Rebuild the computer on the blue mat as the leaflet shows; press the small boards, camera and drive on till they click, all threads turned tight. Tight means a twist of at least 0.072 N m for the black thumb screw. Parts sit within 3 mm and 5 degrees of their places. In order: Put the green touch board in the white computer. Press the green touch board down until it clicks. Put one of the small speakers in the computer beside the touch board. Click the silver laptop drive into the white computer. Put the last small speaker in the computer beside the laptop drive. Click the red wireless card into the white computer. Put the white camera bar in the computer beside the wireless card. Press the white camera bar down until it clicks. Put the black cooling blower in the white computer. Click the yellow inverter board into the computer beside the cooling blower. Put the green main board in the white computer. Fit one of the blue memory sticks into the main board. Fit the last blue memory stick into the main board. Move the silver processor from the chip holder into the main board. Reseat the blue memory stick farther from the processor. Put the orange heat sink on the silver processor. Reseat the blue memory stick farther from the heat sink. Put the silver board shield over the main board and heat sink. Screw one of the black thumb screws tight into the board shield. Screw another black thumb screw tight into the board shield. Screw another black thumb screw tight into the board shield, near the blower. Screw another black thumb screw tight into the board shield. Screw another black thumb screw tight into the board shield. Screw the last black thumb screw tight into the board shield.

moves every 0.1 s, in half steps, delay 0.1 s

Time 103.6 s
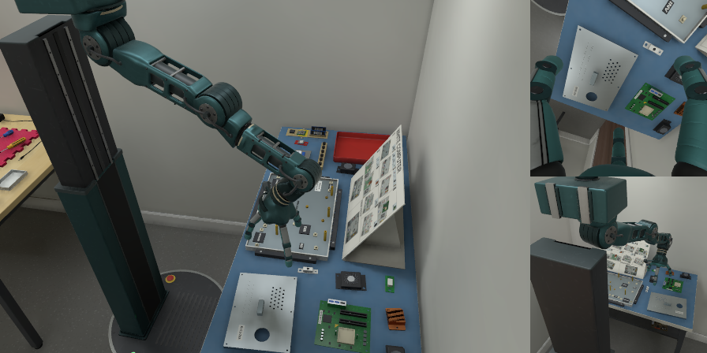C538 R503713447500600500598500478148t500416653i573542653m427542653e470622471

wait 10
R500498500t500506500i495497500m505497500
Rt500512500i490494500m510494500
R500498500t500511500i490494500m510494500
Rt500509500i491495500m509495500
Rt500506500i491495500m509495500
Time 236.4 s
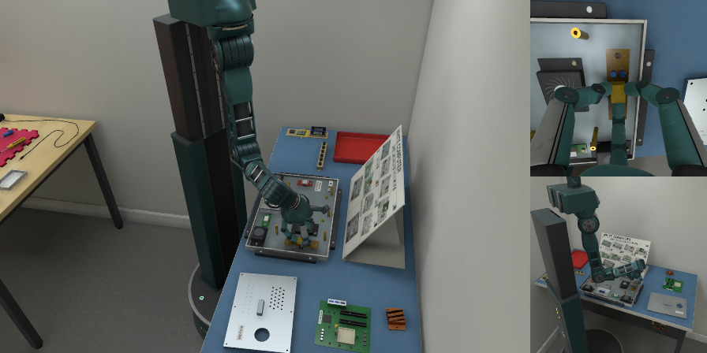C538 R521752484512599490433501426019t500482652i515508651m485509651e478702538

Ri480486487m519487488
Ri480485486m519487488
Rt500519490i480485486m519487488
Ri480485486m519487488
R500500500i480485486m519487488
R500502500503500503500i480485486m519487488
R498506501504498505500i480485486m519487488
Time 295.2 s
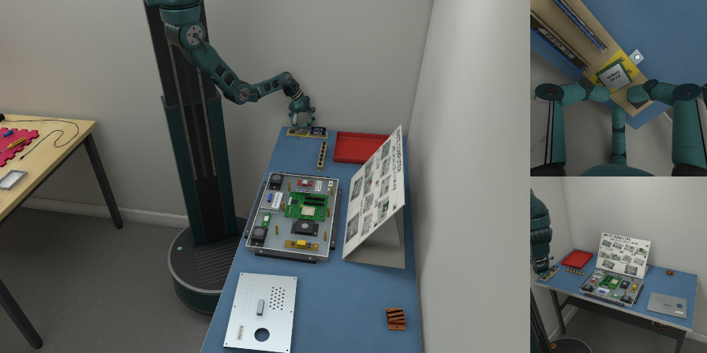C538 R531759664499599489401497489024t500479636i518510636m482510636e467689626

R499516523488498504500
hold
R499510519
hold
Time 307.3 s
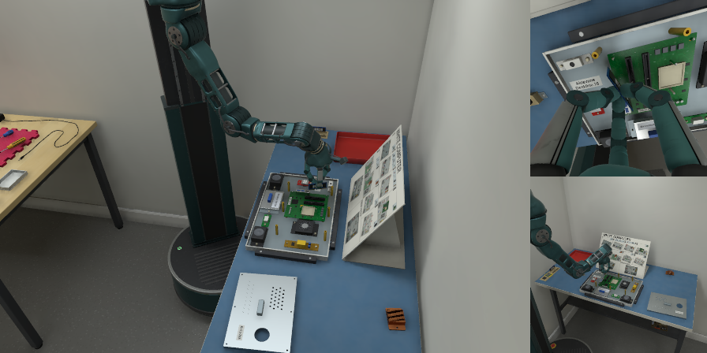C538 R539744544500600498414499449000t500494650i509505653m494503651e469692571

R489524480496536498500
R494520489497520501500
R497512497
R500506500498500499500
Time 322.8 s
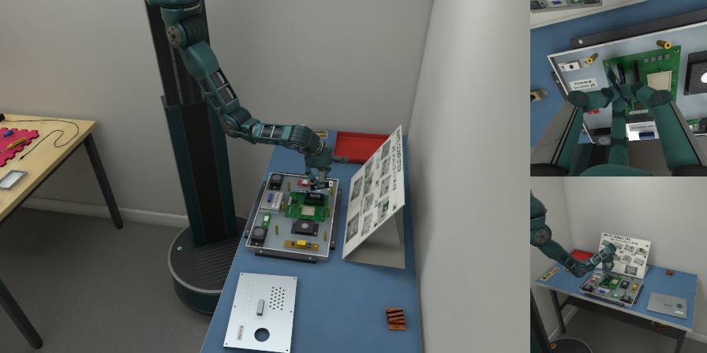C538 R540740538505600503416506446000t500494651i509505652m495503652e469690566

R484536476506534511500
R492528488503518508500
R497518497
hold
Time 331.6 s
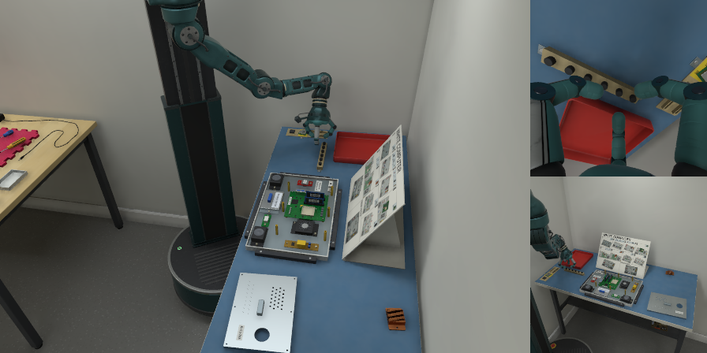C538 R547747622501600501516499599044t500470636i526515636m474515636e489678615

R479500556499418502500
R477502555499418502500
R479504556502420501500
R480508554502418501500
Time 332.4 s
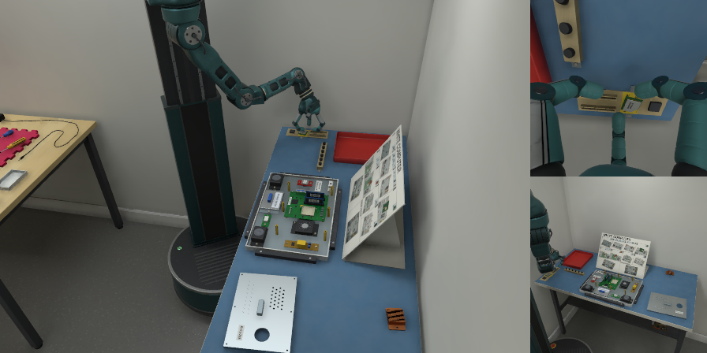C538 R539748645500600500416500554044t500470636i526515636m474515636e470691618

R483516556503428499500
R486518550503438499500
R488522540500452500500
R492528529500468500500
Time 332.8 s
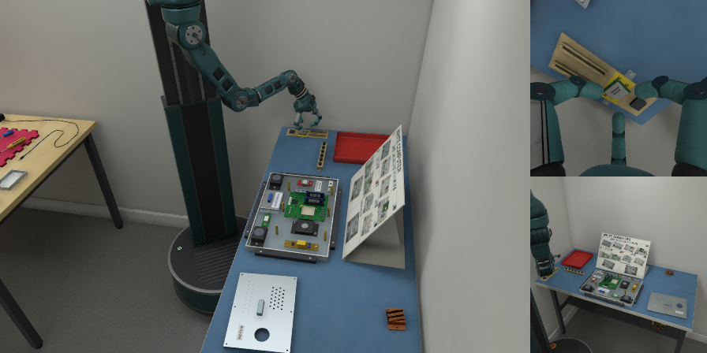C538 R535751657500600500400500505044t500470636i526515636m474515636e465693618

R498524516500482500500
R498514506
hold
hold
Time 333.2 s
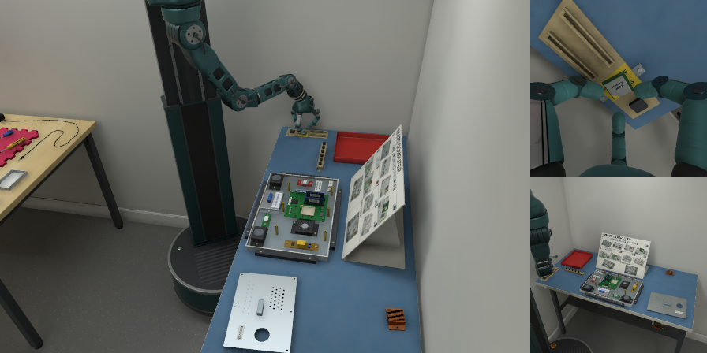C538 R534756661500600500401500489044t500470636i526515636m474515636e465692618

hold
R502512501
R504522502500498500500
R502526501
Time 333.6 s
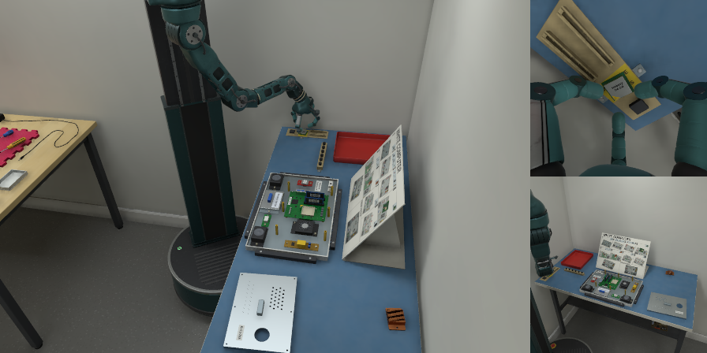C538 R534758661500600500401500489044t500470636i526515636m474515636e465693618

R502522501t500504500i498499500m502499500
R500518500t500506500i493496500m507496500
R500512500i491495500m509495500
Rt500504500i496498500m504498500
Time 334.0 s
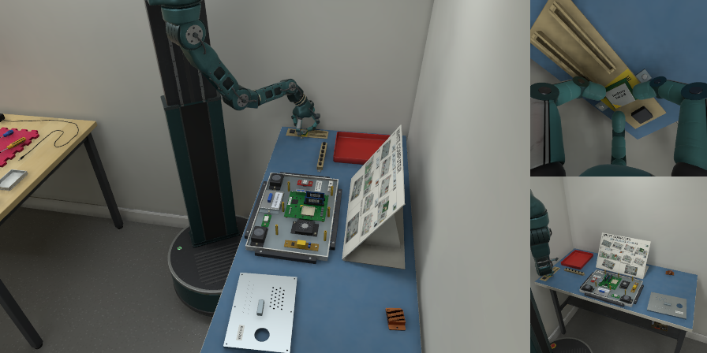C538 R535762661500600500401500488036t500475636i523513636m477513636e466692619

Ri496498500m499500500
R498502499i500500499
Rt500502501
Rt500499500i498499499m502499499
Rt500500499i495497498m506497498
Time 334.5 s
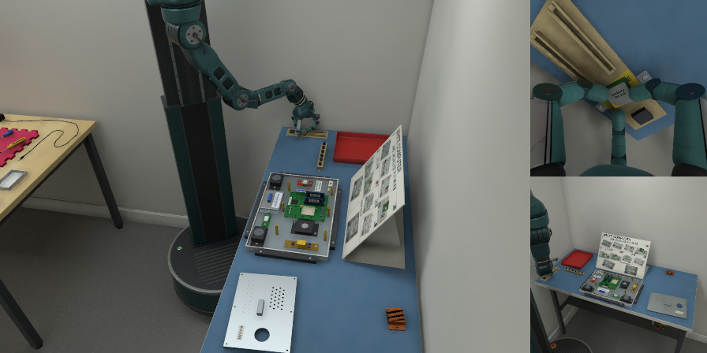C538 R535762661500600500401500488030t500478636i520512636m478513636e466692619

Rt500502498i493496496m508495496
R500502500t500502499i494497497m505497497
Ri497498499m503498499
R502498501t500501500i498499500m501499500
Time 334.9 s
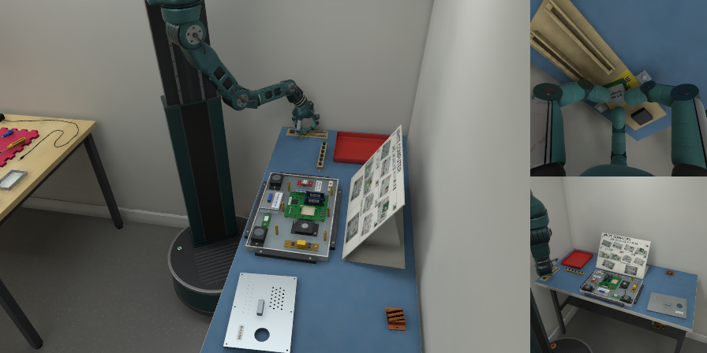C538 R535762661500600500401500488020t500479634i514508633m485509633e466692619

R500496500t500502500i498499500m502499500
R500496500t500500503i504502503m497502503
Rm497502503
Rt500498502i505503503
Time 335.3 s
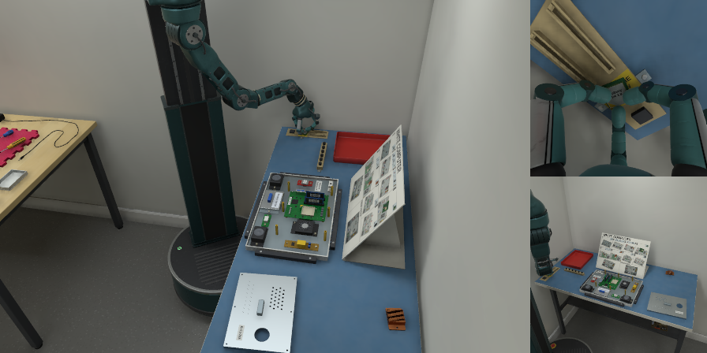C538 R535762661500600500401500488020t500480636i514508635m484509635e466692619

R500498500t500492501i508504501m494504501
R500498500t500488501i508505500m492504500
R504496502500504500500t500491500
R508496501500508500500t500497499
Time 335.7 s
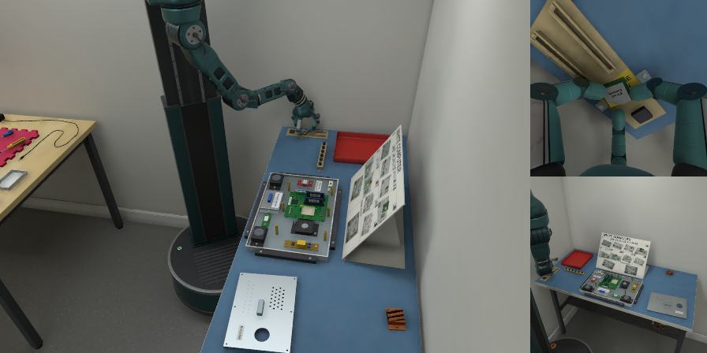C538 R535761661500600500401500488037t500471637i522513636m478513636e466692619

R508496501
Rt500501500
R502500501
R500502500
R500506500
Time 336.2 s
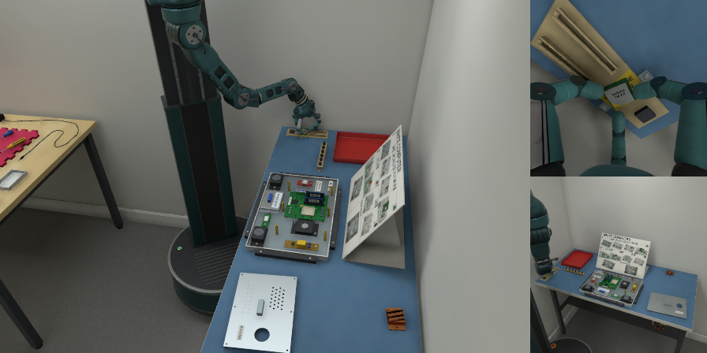C538 R536761661500600500400500492041t500471636i525514636m475514636e467691620

R498508499
R500508500
R498508499
R498508499
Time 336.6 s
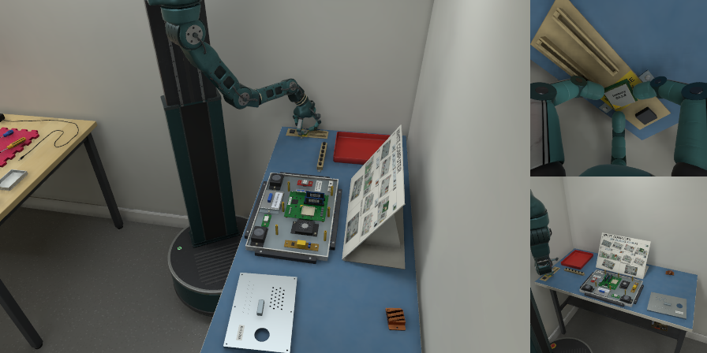C538 R536762661500600500400500492041t500472635i525514636m475514636e467691620

Rt500499502
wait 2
R494506500t500498503
R489504500499498502500t500501502i498499500m502499500
R487506499499494502500t500500501i498499499m502499499
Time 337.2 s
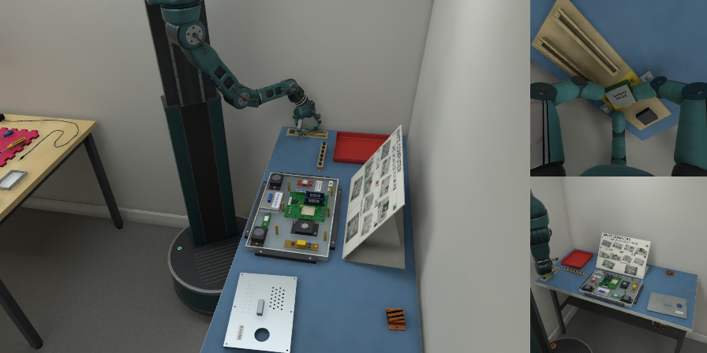C538 R536762661501600500400501492041t500472636i525514636m475514636e467691620

R486508498499494502500t500503499i495497498m505497498
R486508498499494502500t500504498i494496497m506496497
R487504499499494502500
R489504500501494503500t500499502i503501502m498501502
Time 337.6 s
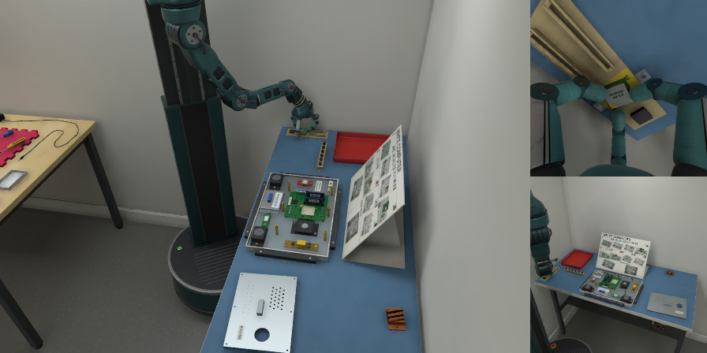C538 R534762661501600500401501488030t500475634i520511634m480511634e465692619

R491502501t500497503
R492502499500496500500t500496504
Rm497502501
R496506500t500497502
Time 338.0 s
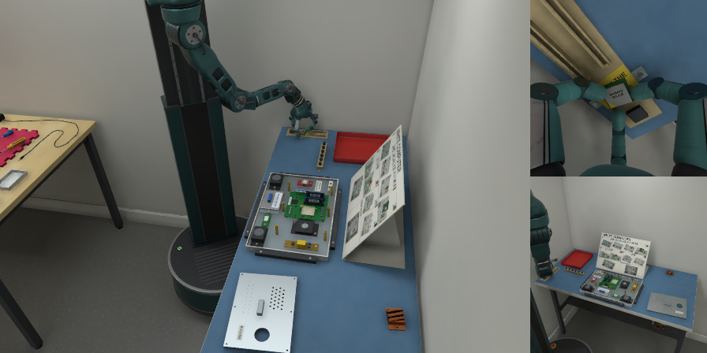C538 R532762661501600500401501484035t500474636i523513636m478513636e464693618

R496506500t500497502
Rt500497503
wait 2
R496506500
R491506501
R489506500
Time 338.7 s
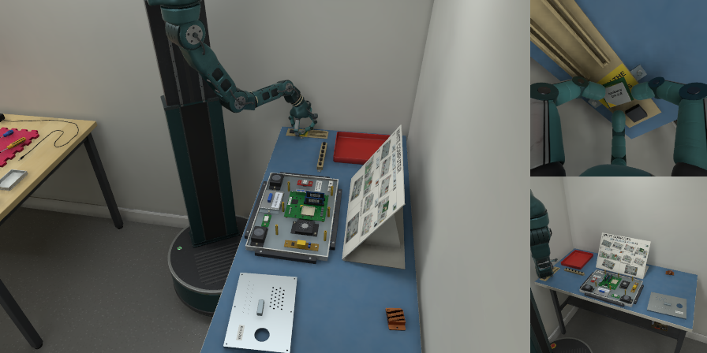C538 R532762661501600500401501484038t500473636i523513637m476514636e463694618

R489506500t500499502
R492504499
R494500500t500496502i503502500m497501500
R498498499
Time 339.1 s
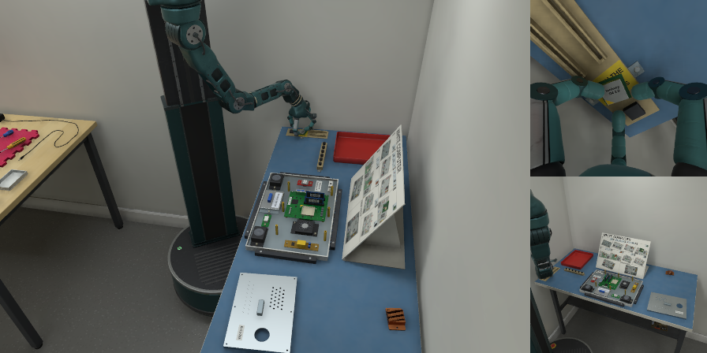C538 R531762661501600500401501484038t500472637i523513637m476514636e462694617

R503496499t500496501
R507496499
R509498499t500499499
Rt500501498
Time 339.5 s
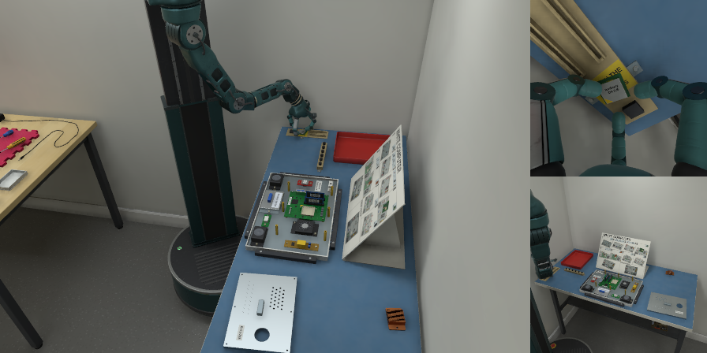C538 R531761661500600500401500484045t500468638i526515637m474515636e462694617

Rt500502498
hold
hold
R506498500500512500500t500499501i499499500m501500500
R511498500500520500500t500501500
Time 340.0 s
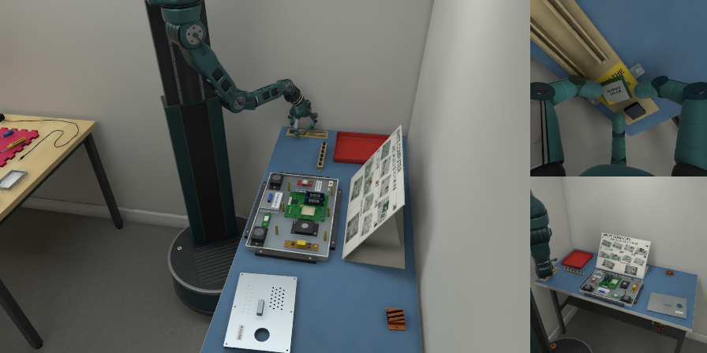C538 R532761661500600500401500484044t500469636i526515637m474515636e463694617

R508500501500516500500
hold
R500504500t500501500
R501506498
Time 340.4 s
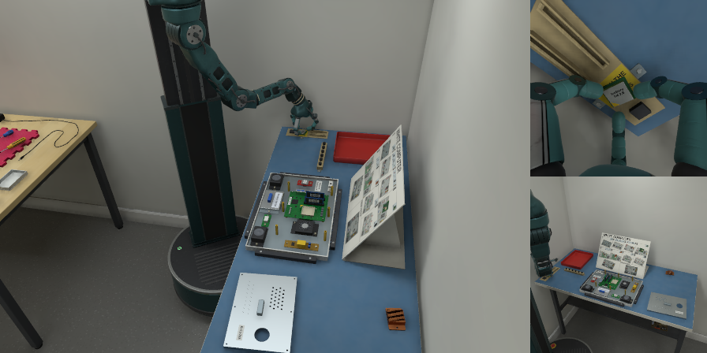C538 R533761661500600500400500494043t500470637i525514637m474515636e465692619

R501508498
R500506500
R500506500
hold
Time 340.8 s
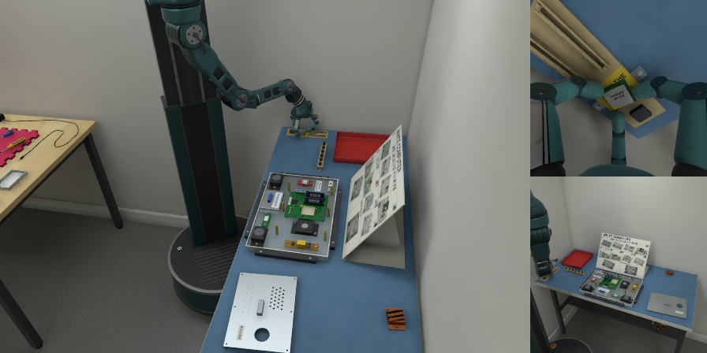C538 R533762661500600500400500494042t500471636i525514637m474515636e465692619

hold
Rt500502500i497499500m502499500
R498504499t500504500i496497500m504498500
Rm504498500
Rt500503501i496497500m504498500
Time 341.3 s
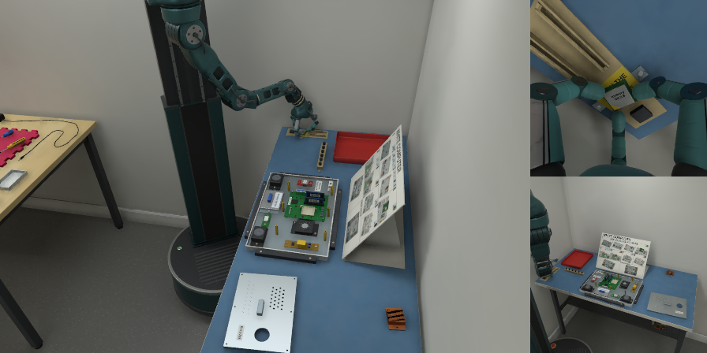C538 R533762661501600500400501494038t500473636i523513637m476514636e465692619

Rt500503501i496498500m504498500
R498502499t500498500i499500499m501500499
Rt500500499i497498498m504498498
Rt500503497i494497496m506496496
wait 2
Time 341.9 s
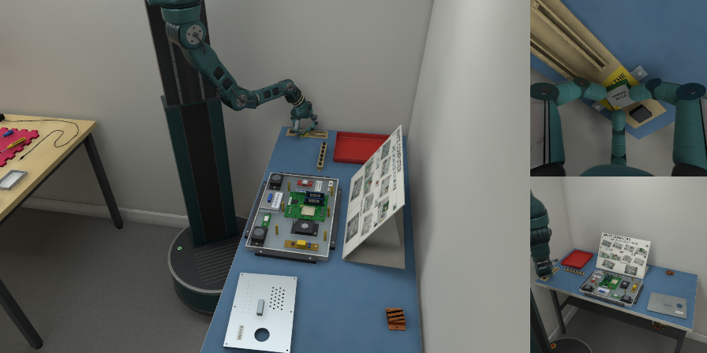C538 R533762661500600500400500494033t500474636i520512636m478512636e465692619

hold
hold
R497502501
hold
hold
R500502500
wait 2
R500498500
R500496500
R500492500
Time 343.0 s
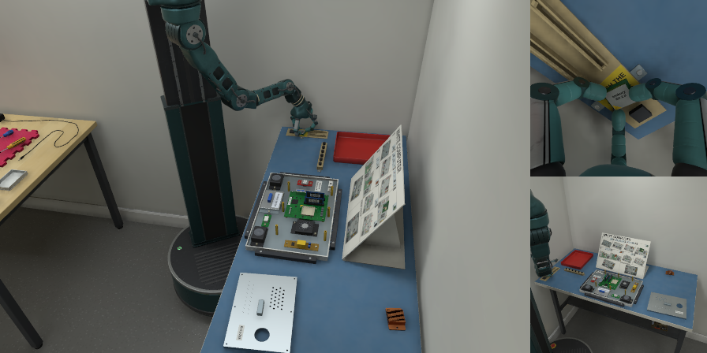C538 R533762661500600500400500494033t500474636i520512636m478512636e465692619

R500488500i496497498m505496497
R500484500i496497498m505495497
R500484500i496497498m505495497
R500488500i496497498m505495497
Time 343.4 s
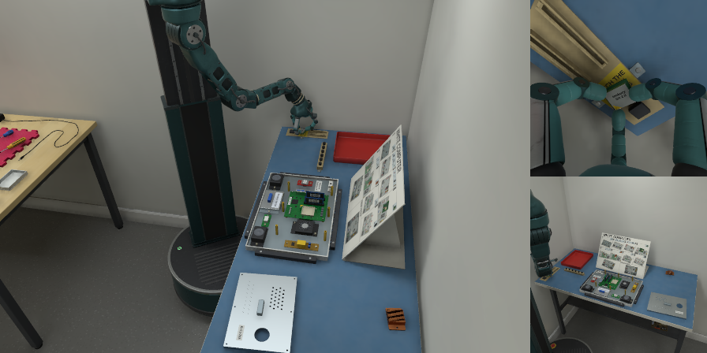C538 R533760661500600500400500494033t500474636i520512636m478512636e464693619

Ri496497498m505495497
Ri496497498m505495497
Ri496496498m505495497
R499500497i496496498m505495496
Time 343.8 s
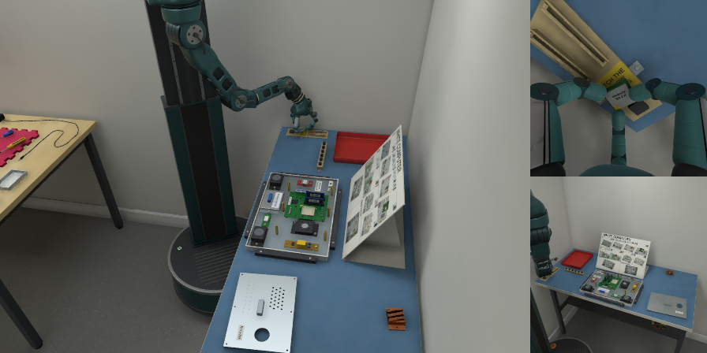C538 R533759661500600500400500494033t500474636i520512636m478512636e464693619

R491496485500502500500i496496498m505495497
R483490469i496496498m505495497
R469484450500502500500i496496497m505495496
R460478436499502502500i496496497m505495496
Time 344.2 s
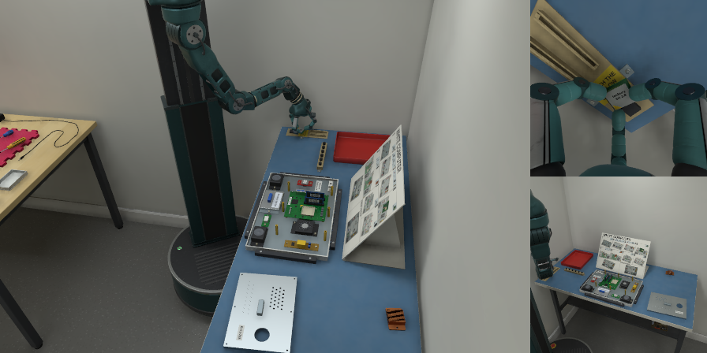C538 R530758657500600500400500495033t500474636i520512637m478512636e462694616

R450476421499504502500i496496497m505495496
R446472411i496496497m505495496
R442472409500504500500i496496497m505495496
R443472407i496496498m505495497
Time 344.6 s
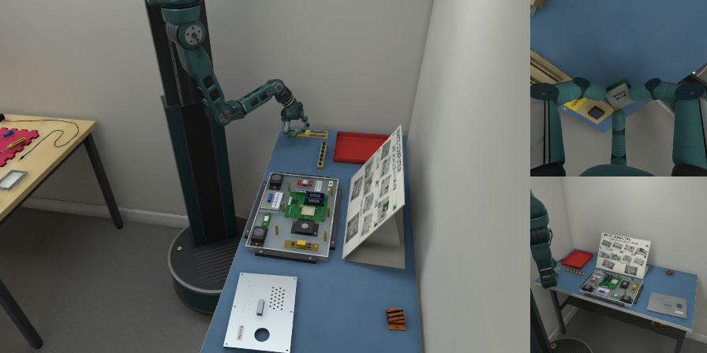C538 R520752641500600500400500497033t500474636i520512637m478512636e450700605

R443472407499504502500i496496498m505495497
R442472409i496496498m505495497
R446474415497504501500i496496497m505495496
R452478424i497496497m505495497
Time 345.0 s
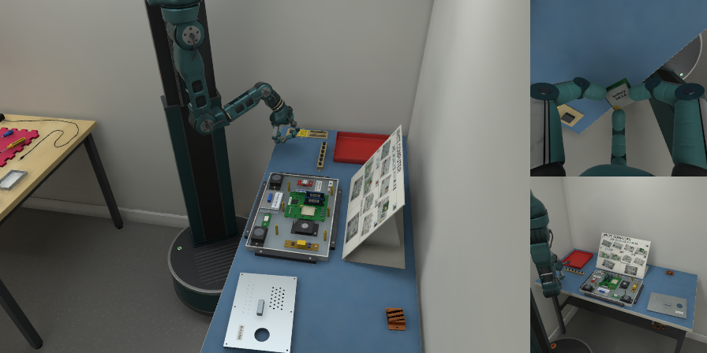C538 R508746622500600501400500499033t500474636i520511637m478512636e435703594

R462482439497502501500i497496497m505494497
R473486454t500504497i497496497m505494496
R487492475i497496497m505494496
R495498491i497496498m505494497
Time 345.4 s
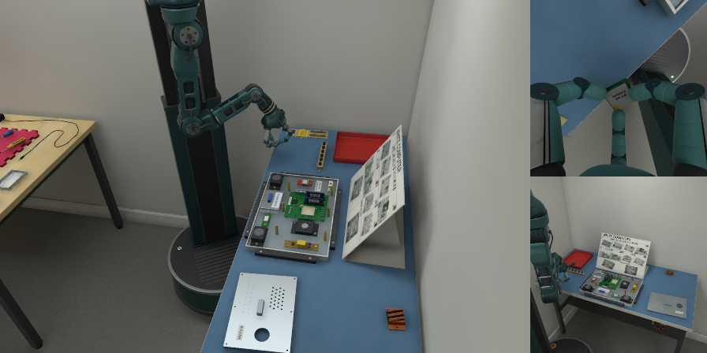C538 R501743610500600500400500501033t500474636i520512637m478512636e424702590

Ri497496498m505494497
Ri497496498m505494497
Ri497496497m505494496 B501500499
Ri497496498m505494496 B505500492
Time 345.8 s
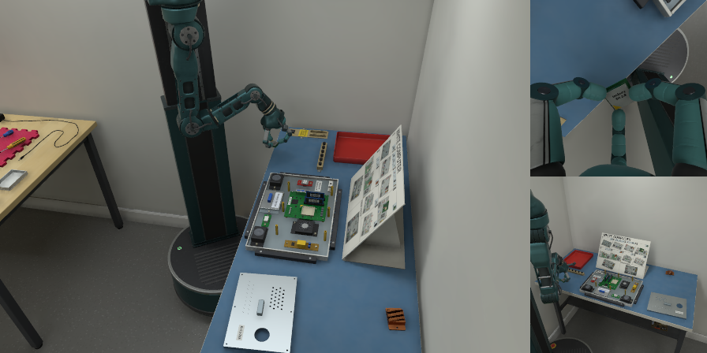C538 R501743610500600499400500501033t500474635i520512637m478512637e423702590

Ri497496498m504494496 B512500477
R502500496500502500500i497496498m504494496 B521499460
Ri497496498m504494496 B530499445
Ri497496498m504494497 B537498435
